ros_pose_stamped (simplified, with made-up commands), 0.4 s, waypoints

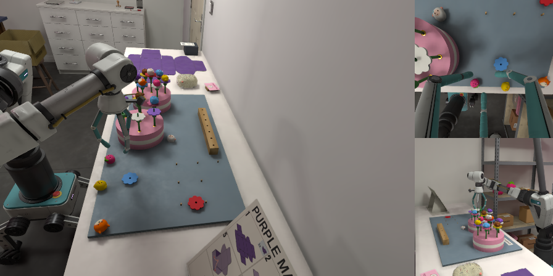R 506 -298 124, 0 0 -100, -48 -88 0, 61, tips 0 -37 199, 32 19 199, -32 18 199. Base. Camera 641 -926 652, 20 76 -62, 98 -18 11
pose: {position: {x: 0.5065, y: -0.2979, z: 0.1239}, orientation: {x: -0.969, y: 0.245, z: 0.002, w: 0.001}}
gripper: {position: 0.0614}
thumb: {thumb_x: 0.0000, thumb_y: -0.0368, thumb_z: 0.1995}
index: {index_x: 0.0324, index_y: 0.0187, index_z: 0.1993}
middle: {middle_x: -0.0322, middle_y: 0.0184, middle_z: 0.1990}
base: {forward: 0.0000, left: 0.0000, turn_left: 0.000}

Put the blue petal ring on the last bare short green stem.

pose: {position: {x: 0.5322, y: -0.3583, z: 0.0556}, orientation: {x: -0.966, y: 0.257, z: -0.002, w: 0.000}}
gripper: {position: 0.0618}
thumb: {thumb_x: 0.0000, thumb_y: -0.0370, thumb_z: 0.1995}
index: {index_x: 0.0326, index_y: 0.0190, index_z: 0.1993}
middle: {middle_x: -0.0325, middle_y: 0.0187, middle_z: 0.1991}
base: {forward: -0.0001, left: -0.0002, turn_left: 0.000}
